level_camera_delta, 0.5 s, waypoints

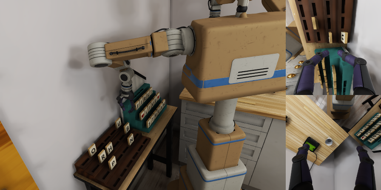R 411 342 1194, 0 100 0, -98 0 -18, 126, tips 0 -74 146, 0 74 147. L -136 646 922, -11 99 5, -88 -12 46, 22, tips 0 19 146, 0 -19 147. Base. Camera 1646, -3 51 86, 100 6 0

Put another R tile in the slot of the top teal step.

R500500500 L410546329501500501501t500501500i500500500 B500500500
